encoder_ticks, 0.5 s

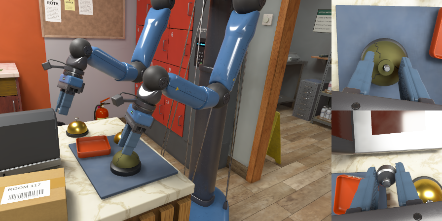R joints -8 23 95 0 -94 -164, 637 -140 129, 40 5 -91, -12 -99 -11, 28. L joints -5 13 101 7 -92 163, 582 144 82, 36 -16 -92, -40 -92 0, 39. Torso joints 711. Base. Camera 1002 669 442, -70 -63 -33, -68 73 6
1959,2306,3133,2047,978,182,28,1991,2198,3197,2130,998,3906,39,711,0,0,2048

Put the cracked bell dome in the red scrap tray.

1959,2306,3134,2047,977,182,17,1993,2197,3198,2130,997,3904,12,712,0,0,2048
